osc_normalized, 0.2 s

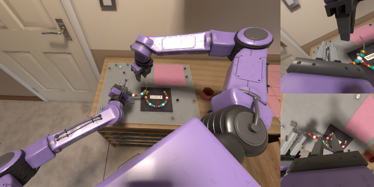R 470 -274 971, 12 -3 -99, 13 -99 5, 30. L 493 -193 973, 72 -68 -14, -63 -56 -54, 13. Base. Head -32 58. Camera 107 -37 1503, 44 -28 -85, -54 -84 0

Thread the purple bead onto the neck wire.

[0.269, 0.019, -0.133, 0.035, -0.120, 0.015, 0.36, 0.000, 0.000, 0.000, 0.000, 0.000, 0.000, 1.00, 0.000, 0.000, 0.000, 0.000, 0.000]
